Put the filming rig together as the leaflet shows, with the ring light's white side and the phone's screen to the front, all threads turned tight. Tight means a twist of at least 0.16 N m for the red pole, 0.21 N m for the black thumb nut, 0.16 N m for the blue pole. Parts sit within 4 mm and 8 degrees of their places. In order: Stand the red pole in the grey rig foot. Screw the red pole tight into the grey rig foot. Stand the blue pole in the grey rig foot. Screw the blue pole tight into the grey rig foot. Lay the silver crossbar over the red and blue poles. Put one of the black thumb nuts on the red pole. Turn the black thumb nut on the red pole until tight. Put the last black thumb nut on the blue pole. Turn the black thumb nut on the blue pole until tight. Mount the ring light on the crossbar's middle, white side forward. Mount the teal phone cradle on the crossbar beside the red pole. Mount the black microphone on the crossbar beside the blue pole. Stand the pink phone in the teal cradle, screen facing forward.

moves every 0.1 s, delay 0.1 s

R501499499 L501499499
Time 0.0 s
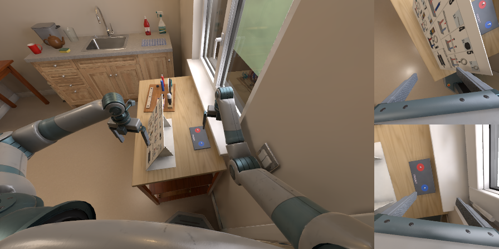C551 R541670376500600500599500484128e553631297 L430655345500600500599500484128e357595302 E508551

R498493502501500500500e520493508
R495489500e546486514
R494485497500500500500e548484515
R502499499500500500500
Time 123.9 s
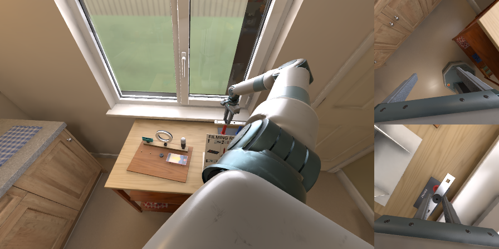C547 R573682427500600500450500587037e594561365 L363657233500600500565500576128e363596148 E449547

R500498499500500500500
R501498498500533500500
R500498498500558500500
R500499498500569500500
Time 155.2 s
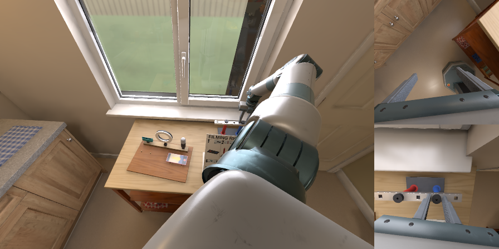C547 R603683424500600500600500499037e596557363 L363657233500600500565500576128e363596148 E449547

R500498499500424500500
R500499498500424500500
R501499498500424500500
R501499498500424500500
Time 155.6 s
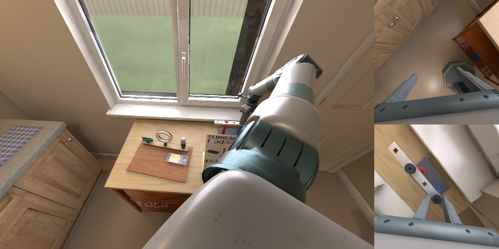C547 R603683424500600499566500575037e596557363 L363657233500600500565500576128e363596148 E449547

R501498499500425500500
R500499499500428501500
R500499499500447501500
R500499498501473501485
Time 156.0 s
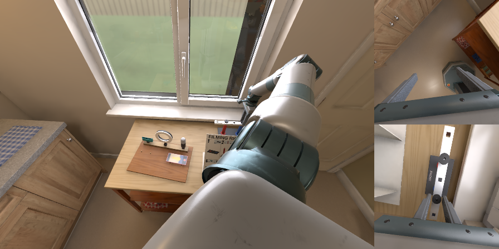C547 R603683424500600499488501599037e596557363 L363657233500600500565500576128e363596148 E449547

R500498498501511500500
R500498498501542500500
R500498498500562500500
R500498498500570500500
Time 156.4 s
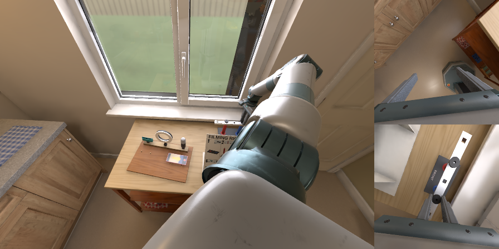C547 R603683424500600500499500600027e596556363 L363657233500600500564500576128e363596148 E449547

R500498498500572500492
R500498498500573500500
R500498498500573500500
R500498498500573500500
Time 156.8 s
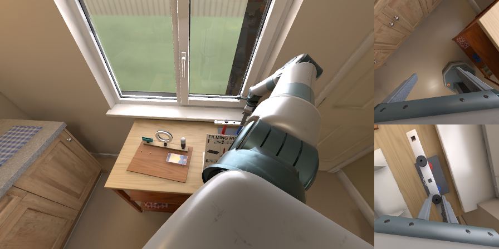C547 R603683424499600500572500569027e596556363 L363657233500600500565500576128e363596148 E449547

R500498498500573500500
R500498498499573500500
R500498498499573500500
R500498498499573500500
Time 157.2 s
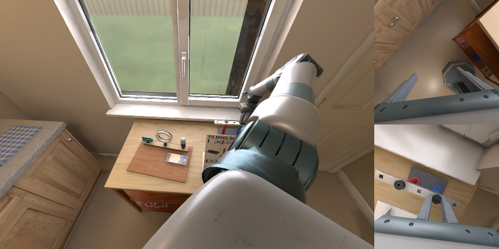C547 R603683424500600500600500494027e596556363 L363657233500600500564500576128e363596148 E449547

R500498498500573500500
R500498498500573500500
R500498498500573500500
R500498498500573500500
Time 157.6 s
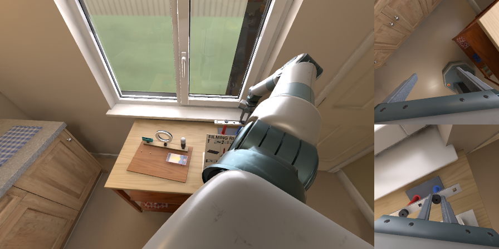C547 R603683424500600501563500422027e596556363 L363657233500600500564500576128e363596148 E449547

R500498498500573500500
R500498498500573500500
R500498498500573501500
R500498498500574501500
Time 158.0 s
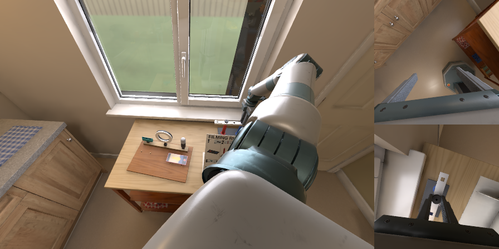C547 R603683424501600500486500401027e596556363 L363657233500600500564500576128e363596148 E449547

R500498498500574501500
R501499498500571500500
R500499498500552500490
R500499498500530500490
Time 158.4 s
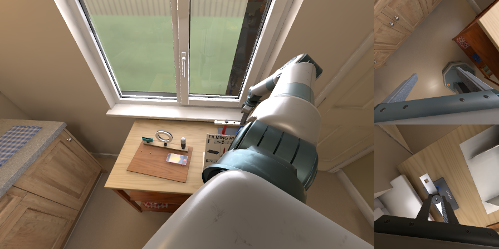C547 R603683424500600500419500441028e596556363 L363657233500600500565500576128e363596148 E449547

R500499499500512500490
hold
hold
hold
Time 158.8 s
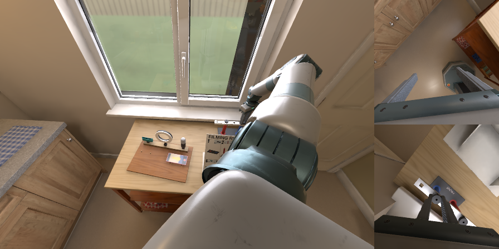C547 R603683425500600500411500454027e596557363 L363657233500600500564500576128e363596148 E449547

hold
hold
R500499498500502500513
hold
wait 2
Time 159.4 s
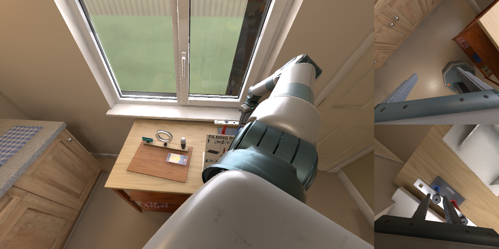C547 R603683424500600500411500455040e596557363 L363657233500600500565500576128e363596148 E449547

R500491499
R499480498500499500500
R487471496500489500494
R465469491500471500500
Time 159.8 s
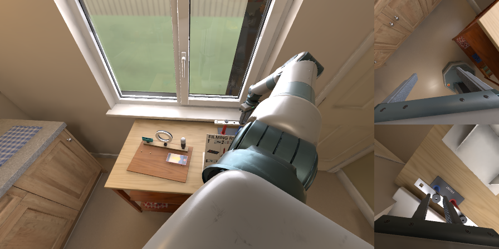C547 R602679424500600500412500453034e596552363 L363657233500600500565500576128e363596148 E449547

R441474486500453500500
R425481482500440500500
R418487481500434501500
R416490481500432501500
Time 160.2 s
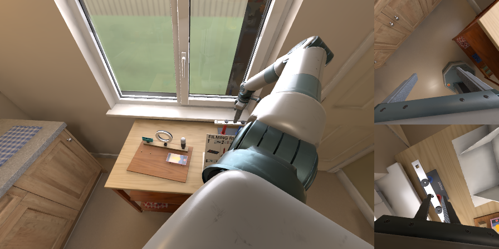C547 R581672420501600500453500412034e595543364 L363657233500600500564500576128e363596148 E449547

R415491481500431501500
R415491481500431501500
R415490481500431501500
R416491480500432500500
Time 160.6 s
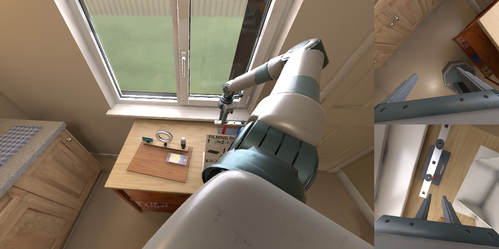C547 R552670415500600500530500405034e595548364 L363657233500600500565500576128e363596148 E449547

R416491481500432500500
R416491481500432500500
R416490481500432501500
R415490481500432501500
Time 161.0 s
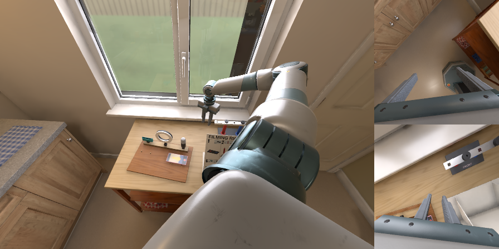C547 R525667409500600500589500454034e591568366 L363657233500600500565500576128e363596148 E449547

R415491481500431501500
R415491481500431500500
R415491481501431500500
R415491480501431500500
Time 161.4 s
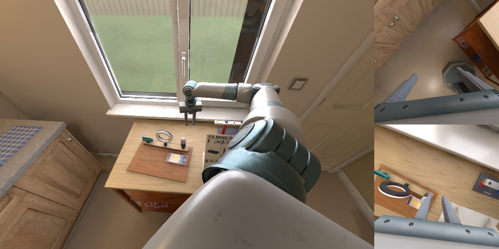C547 R497665404500600500595500530034e574588370 L363657233500600500565500576128e363596148 E449547

R415491480500431500500
R416491480500431500500
R426497483500439500500
R443508486500453501500
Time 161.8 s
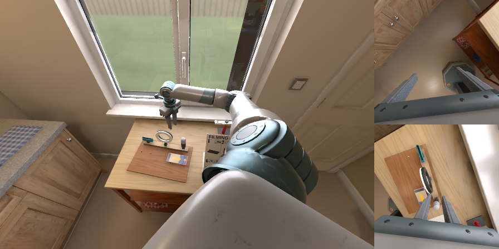C547 R469662399500600499548500588034e551597374 L363657233500600500565500576128e364596148 E449547

R464515491500470501500
R483514495500484501500
R495508498
hold
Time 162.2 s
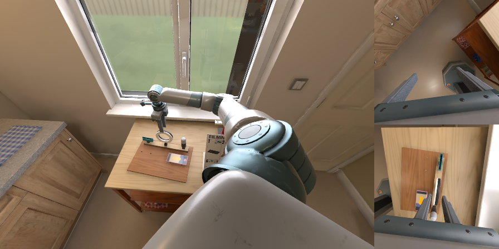C547 R460667397500600499522501598034e542600374 L364657233500600500565500576128e364596148 E449547

R501501499
hold
hold
hold
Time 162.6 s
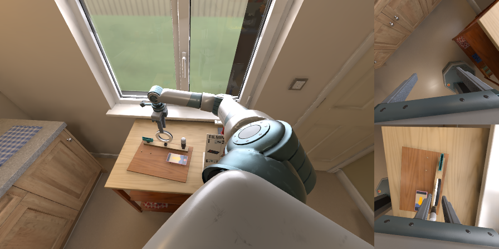C547 R460667397500600499522501598034e542601374 L364657233500600500564500576128e364596148 E449547

hold
R502499500
hold
hold
hold
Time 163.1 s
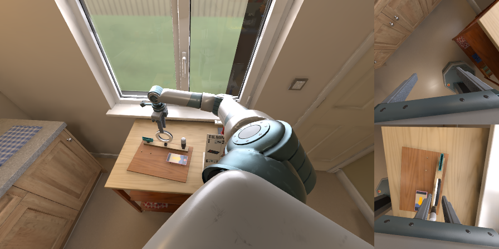C547 R460667397500600499522501598034e542601374 L364657233500600500565500576128e364596148 E449547

R501499499
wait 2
R501506499
R501515499
R501526499501500500500e496508496
R500533499
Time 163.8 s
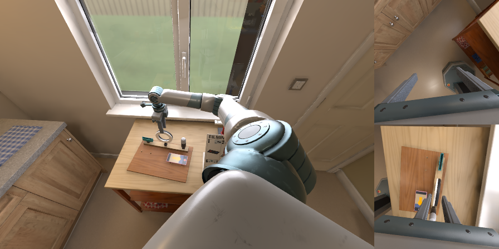C547 R460670397500600499522501598034e542602373 L364657233500600500565500576128e364596148 E449547

R500535500
R501533499
R501523499
R501513499
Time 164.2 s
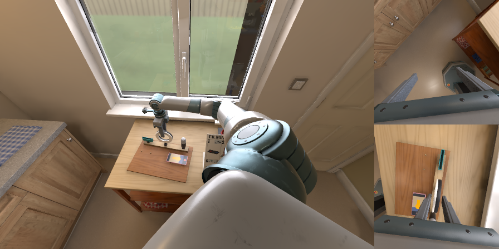C547 R460681397500600500522500598034e541606371 L364657233500600500565500576128e364596148 E449547

R501505500
hold
hold
hold
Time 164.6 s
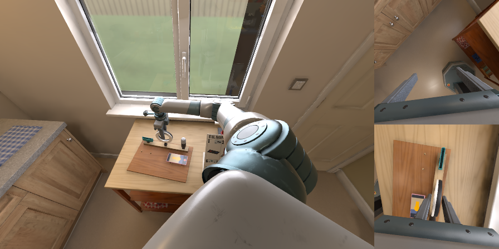C547 R460684397500600500522500598034e541606371 L364657233500600500565500576128e364596148 E449547

R501499499500501500466
hold
hold
hold
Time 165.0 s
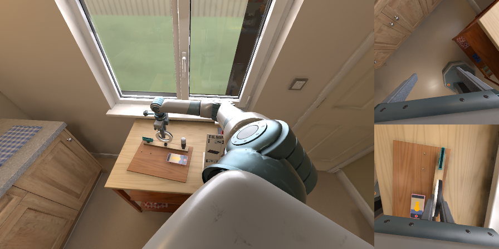C547 R460684397500600500523500597017e541606371 L364657233500600500564500576128e364596148 E449547

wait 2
R500487499
R502474500
R509457502500499500500
R519449504
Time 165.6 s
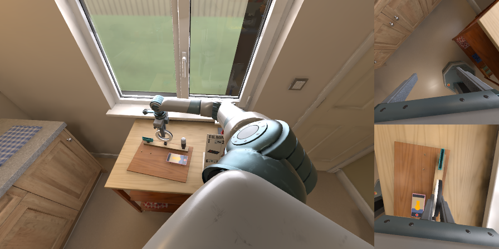C547 R461678397500600500523500597017e543604372 L364657233500600500565500576128e364596148 E449547

R536452508
R550460511500499500500
R560468513499498500500
R563471514
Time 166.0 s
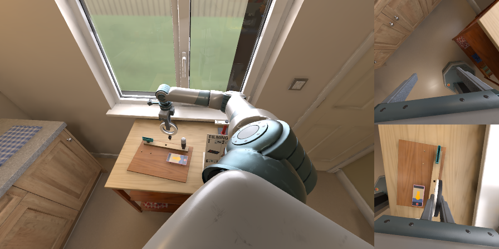C547 R474664400500600501521499598017e556594374 L364657233500600500565500576128e364596148 E449547

R564472515499498499500
R564472515500498499500
R564472515
R564473515500498500500
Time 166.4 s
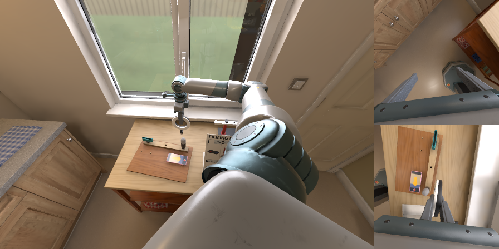C547 R495655405500600500519500598017e574581373 L363657233500600500564500576128e363596148 E449547

R565475515500498500500
R566477514500498500500
R566479515500498500500
R566480515500498500500
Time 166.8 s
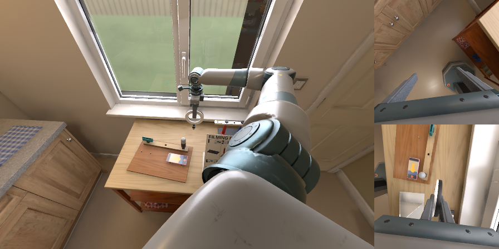C547 R516648410500600500517500599017e589563368 L363657233500600500564500576128e363596148 E449547

R566483515500498499500
R567485515500498499500
R568488515
R568489516500498500500e516457482
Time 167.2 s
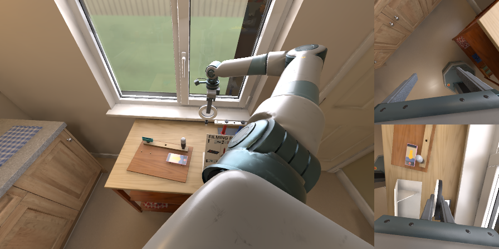C547 R538643415500600500515500599017e597544362 L363657233500600500564500576128e363596148 E449547

R569491516e514466483
R569493516501498500500
R569494516501498500500
R569495515501498499500
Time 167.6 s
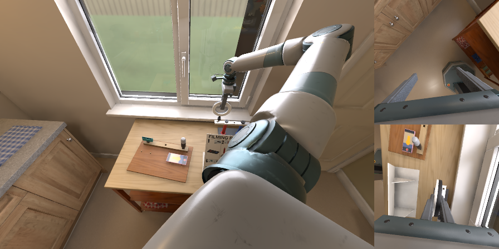C547 R561641420499600500512500599017e601533357 L363656233500600500565500576128e363596148 E449547

R569495516500498499500
R566498515500498499500
R554507512
R540517508
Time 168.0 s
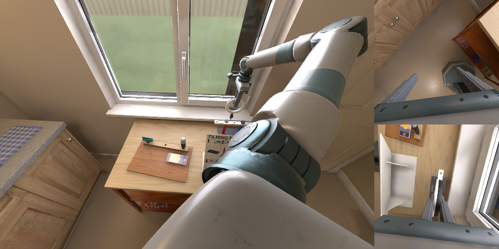C547 R582641425499600500510500599017e603531354 L363657233500600500564500576128e363596148 E449547

R523519503
R511513501
hold
R500500498
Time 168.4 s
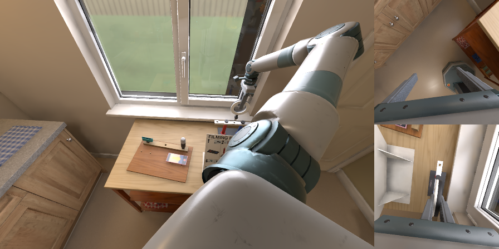C547 R588646426500600500510500599017e603534355 L363657233500600500564500576128e363596148 E449547

hold
hold
hold
hold
hold
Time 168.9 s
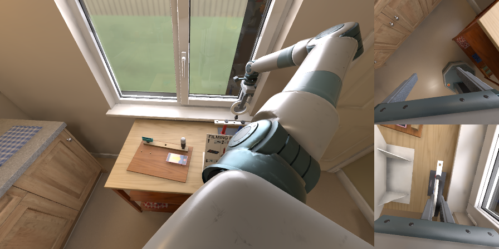C547 R588646426500600500510500599017e603534355 L363657233500600500565500576128e363596148 E449547

hold
R499498498
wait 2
R500498498
hold
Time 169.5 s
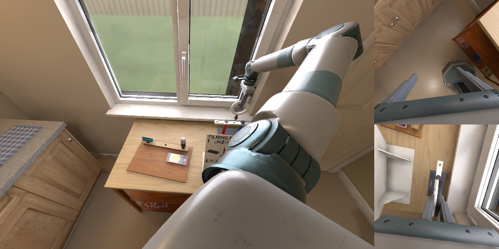C547 R588646426500600500510500599017e603534355 L363657233500600500565500576128e363596148 E449547

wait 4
R500506498501499500500
R500513498
R500517497
R500514498
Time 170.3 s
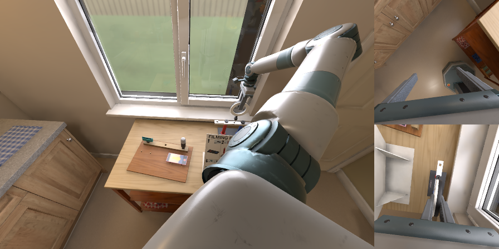C547 R588650426500600501509499600017e603535356 L363657233500600500564500576128e363596148 E449547

R501512498
R501512498
R500514498
R500514498
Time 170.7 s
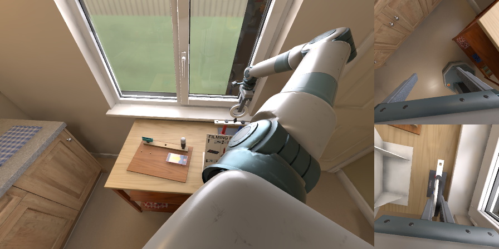C547 R588655426500600501509499600017e602538357 L363657233500600500565500576128e363596148 E449547

R500510499
hold
R500500498499500501500
R500500498
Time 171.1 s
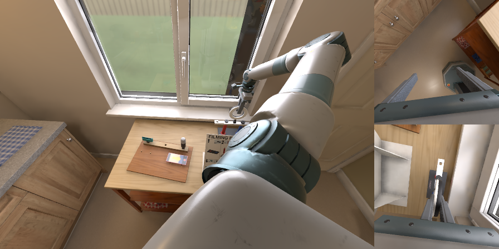C547 R588657426500600501509499600017e602539358 L363657233500600500564500576128e363596148 E449547

hold
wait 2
R500500498500500500513
hold
hold
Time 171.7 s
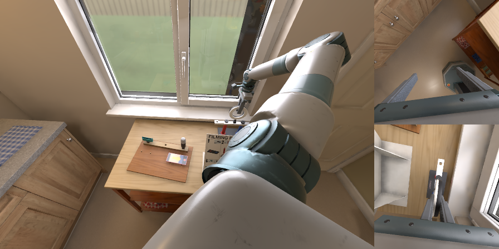C547 R588657426500600501509499600029e602540358 L363657233500600500564500576128e363596148 E449547

hold
R500492498
R500481498
R499462498
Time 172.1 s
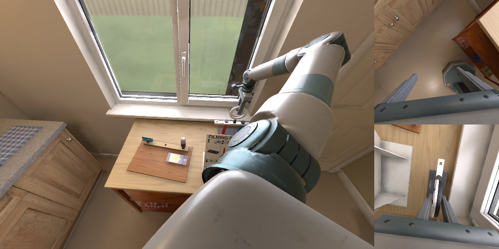C547 R588657426500600500509500600030e602539357 L363657233500600500565500576128e363596148 E449547

R498443498
R486434496
R468436493
R447456490500501500503
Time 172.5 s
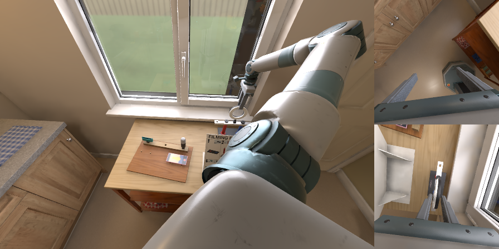C547 R585640425500600501509499600030e604528353 L363657233500600500565500576128e363596148 E449547

R431484488
R422509487499502500500
R419524487
R419529487500502501500
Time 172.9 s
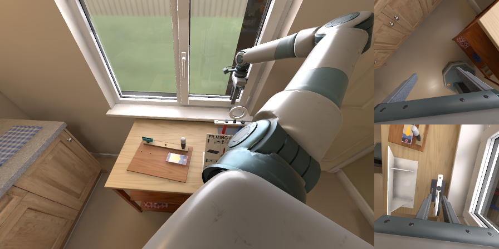C546 R564634423500600500511499599033e601532357 L363657233500600500564500576128e363596149 E449547

R420530486500502501500
R420530485501502501500
R420529485500502501500
R420530486501502500500
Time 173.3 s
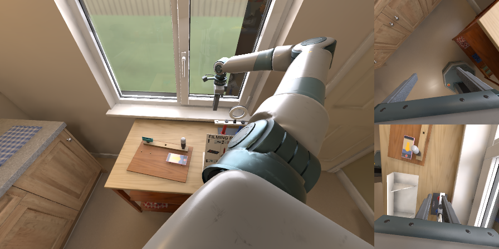C547 R537645419500600500513500599033e595552365 L363657233500600500565500576128e363596148 E449547

R419530487500502500500
R419530487501502500500
R419530487500502501500
R419529486501502501500e437560512
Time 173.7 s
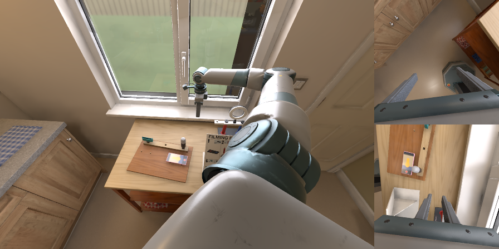C547 R511655416500600500515500599033e579577371 L363657233500600500565500576128e363596148 E449547

R419529486e432553510
R419529486501502500500
R419530486
R420530486500502500500
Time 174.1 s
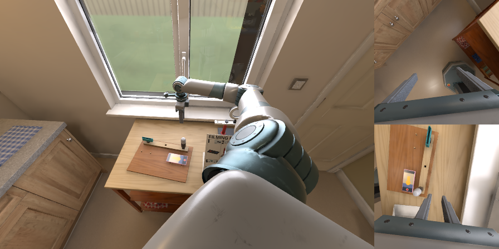C547 R484666412500600500517500598033e557594374 L363657233500600500565500576128e363596148 E449547

R420530486
R420530486501502500500
R420530486501502500500
R420530487
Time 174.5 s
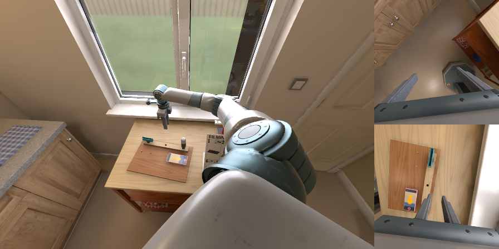C547 R457676408500600500519500598033e531605373 L364657233500600500565500576128e364596148 E449547

R421529487501502501500
R431531488
R449534491
R471531495
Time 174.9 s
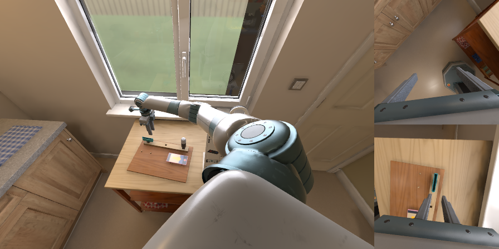C547 R432686405500600499521500598033e506609367 L364657233500600500565500576128e364596148 E449547

R488522498
hold
R502504500
hold
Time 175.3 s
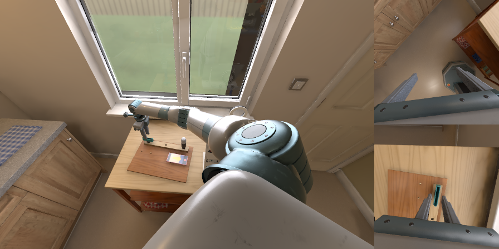C547 R427693404500600500521500598033e501610364 L364657233500600500565500576128e364596148 E449547

R501500500
R501499500500501500500
hold
hold
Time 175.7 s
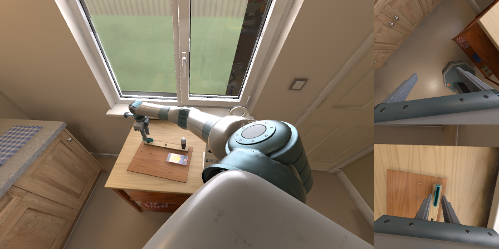C547 R427694404500600500522500598033e501610364 L364657233500600500565500576128e364596148 E449547

hold
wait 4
R502500500
hold
hold
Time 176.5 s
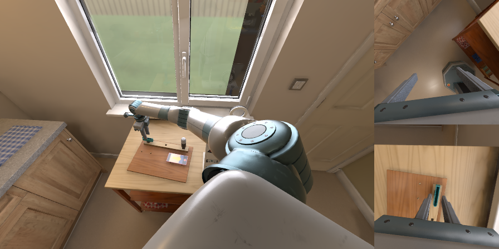C547 R427694405500600500522500597033e501610364 L364657233500600500565500576128e364596148 E449547

R502508500
R502517500
R502528499
R501531499
